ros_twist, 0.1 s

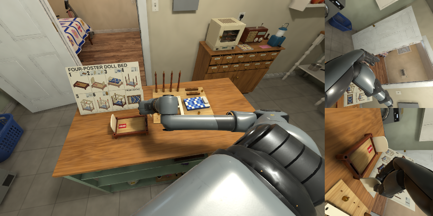R 515 -213 143, 55 -40 -74, 50 86 -9, 0, tips 16 38 123, 24 53 125, 6 53 124, -14 43 56. L 431 153 630, 67 -73 13, -71 -59 38, 96, tips 17 13 122, 29 -106 123, 6 -107 125, -18 -107 121. Base. Head -33 50. Camera 115 -42 660, 54 -35 -76, -54 -84 0

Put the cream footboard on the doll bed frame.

right_twist: {linear: {x: -0.017, y: 0.112, z: -0.119}, angular: {x: -0.02, y: -0.01, z: 0.37}}
right_gripper: {position: 0.000}
right_thumb: {thumb_x: 0.000, thumb_y: 0.000, thumb_z: 0.000}
right_index: {index_x: 0.000, index_y: 0.000, index_z: 0.000}
right_middle: {middle_x: 0.000, middle_y: 0.000, middle_z: 0.000}
right_ring: {ring_x: 0.000, ring_y: 0.000, ring_z: 0.000}
left_twist: {linear: {x: 0.000, y: 0.000, z: 0.000}, angular: {x: 0.00, y: 0.00, z: 0.00}}
left_gripper: {position: 0.096}
left_thumb: {thumb_x: 0.000, thumb_y: 0.000, thumb_z: 0.000}
left_index: {index_x: 0.000, index_y: 0.000, index_z: 0.000}
left_middle: {middle_x: 0.000, middle_y: 0.000, middle_z: 0.000}
left_ring: {ring_x: 0.000, ring_y: 0.000, ring_z: 0.000}
cmd_vel: {linear: {x: 0.000, y: 0.000}, angular: {z: 0.00}}
head: {pan: 0.00, tilt: 0.00}
